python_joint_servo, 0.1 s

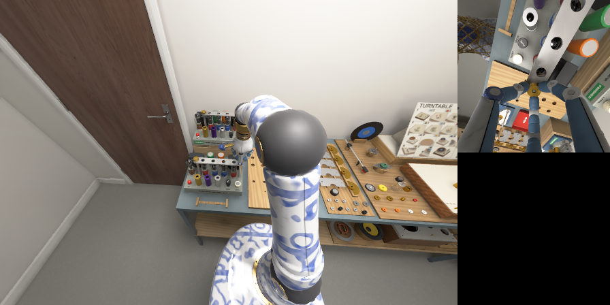R joints -38 20 -26 105 10 58 15, 472 123 1061, 0 0 -100, 99 -12 0, 19, tips 0 -17 146, 16 9 146, -15 9 147. Torso joints 590. Base. Head 3 48. Camera 19 156 1613, 67 4 -74, 5 -100 0
arm.servo_j([-0.664, 0.346, -0.454, 1.831, 0.174, 1.007, 0.260])
arm.gripper.move(0.019)
arm.move_thumb(0.000, -0.017, 0.146)
arm.move_index(0.016, 0.009, 0.146)
arm.move_middle(-0.015, 0.009, 0.147)
torso.move(0.590)
base.move(0.000, 0.000, 0.000)
head.move(0.055, 0.837)

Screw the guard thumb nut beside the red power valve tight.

arm.servo_j([-0.733, 0.353, -0.540, 1.836, 0.208, 1.005, 0.726])
arm.gripper.move(0.005)
arm.move_thumb(0.000, -0.007, 0.142)
arm.move_index(0.003, 0.002, 0.140)
arm.move_middle(-0.002, 0.001, 0.140)
